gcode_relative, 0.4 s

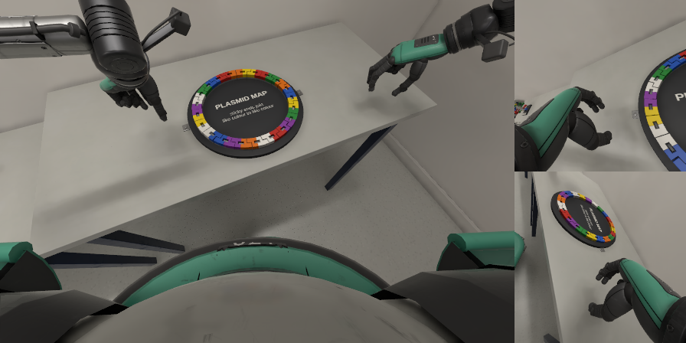R 524 -376 95, 2 1 -100, 43 90 1, 47, tips 15 16 124, 24 78 125, 6 78 125, -10 40 66, -22 39 60. L 437 222 127, 0 0 -100, -68 -73 0, 47, tips 15 -16 124, 24 -78 126, 6 -78 125, -10 -40 66, -21 -39 59. Base. Head -2 58. Camera 106 -2 447, 44 -2 -90, -4 -100 0

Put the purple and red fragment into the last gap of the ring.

T1 G91 G1 X0.0 Y0.0 Z0.0 A0.0 B0.0 C0.0 S46.8
T2 G91 G1 X-0.4 Y1.6 Z0.5 A0.0 B0.0 C0.0 S47.2
